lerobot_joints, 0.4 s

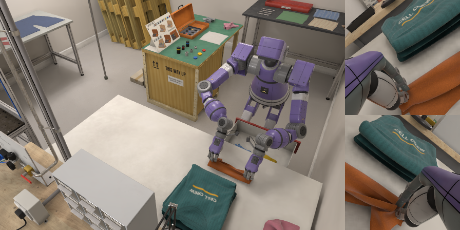R joints 96 26 -85 84 32 -64 69, 633 -57 838, 7 0 -100, 100 1 7, 0, tips 16 42 123, 21 56 125, 4 57 125, -12 52 122. L joints 65 19 -31 86 14 -73 30, 641 143 837, 7 0 -100, -100 -1 -7, 0, tips 16 -45 122, 21 -57 125, 4 -54 124, -13 -52 122. Torso joints 413. Base. Camera 1580 289 2067, -62 -42 -67, -55 83 -2
{"right_j1.pos": 95.5, "right_j2.pos": 25.8, "right_j3.pos": -84.9, "right_j4.pos": 83.9, "right_j5.pos": 32.5, "right_j6.pos": -63.9, "right_j7.pos": 69.0, "right_grip.pos": 0, "right_thumb_x.pos": 15.8, "right_thumb_y.pos": 41.6, "right_thumb_z.pos": 122.6, "right_index_x.pos": 21.0, "right_index_y.pos": 56.4, "right_index_z.pos": 125.3, "right_middle_x.pos": 4.0, "right_middle_y.pos": 57.1, "right_middle_z.pos": 124.8, "right_ring_x.pos": -12.3, "right_ring_y.pos": 52.0, "right_ring_z.pos": 121.8, "left_j1.pos": 64.9, "left_j2.pos": 18.8, "left_j3.pos": -31.0, "left_j4.pos": 85.6, "left_j5.pos": 14.2, "left_j6.pos": -73.2, "left_j7.pos": 29.7, "left_grip.pos": 0, "left_thumb_x.pos": 15.8, "left_thumb_y.pos": -44.9, "left_thumb_z.pos": 122.1, "left_index_x.pos": 21.5, "left_index_y.pos": -56.9, "left_index_z.pos": 125.4, "left_middle_x.pos": 3.6, "left_middle_y.pos": -54.3, "left_middle_z.pos": 124.2, "left_ring_x.pos": -12.9, "left_ring_y.pos": -52.0, "left_ring_z.pos": 121.7, "t1.pos": 413.4, "forward.pos": 0.0, "left.pos": 0.0, "turn_left.pos": 0.0}

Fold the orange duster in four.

{"right_j1.pos": 96.7, "right_j2.pos": 22.5, "right_j3.pos": -84.0, "right_j4.pos": 75.2, "right_j5.pos": 38.1, "right_j6.pos": -61.9, "right_j7.pos": 62.7, "right_grip.pos": 0, "right_thumb_x.pos": 16.5, "right_thumb_y.pos": 52.9, "right_thumb_z.pos": 118.3, "right_index_x.pos": 20.4, "right_index_y.pos": 47.0, "right_index_z.pos": 122.2, "right_middle_x.pos": 4.5, "right_middle_y.pos": 53.0, "right_middle_z.pos": 123.0, "right_ring_x.pos": -12.3, "right_ring_y.pos": 52.5, "right_ring_z.pos": 121.8, "left_j1.pos": 71.9, "left_j2.pos": 14.9, "left_j3.pos": -31.4, "left_j4.pos": 72.3, "left_j5.pos": 16.3, "left_j6.pos": -71.1, "left_j7.pos": 25.9, "left_grip.pos": 0, "left_thumb_x.pos": 16.5, "left_thumb_y.pos": -54.2, "left_thumb_z.pos": 118.6, "left_index_x.pos": 20.5, "left_index_y.pos": -46.9, "left_index_z.pos": 121.4, "left_middle_x.pos": 3.8, "left_middle_y.pos": -52.1, "left_middle_z.pos": 123.3, "left_ring_x.pos": -12.8, "left_ring_y.pos": -51.0, "left_ring_z.pos": 121.7, "t1.pos": 413.3, "forward.pos": 0.1, "left.pos": 0.0, "turn_left.pos": 0.0}
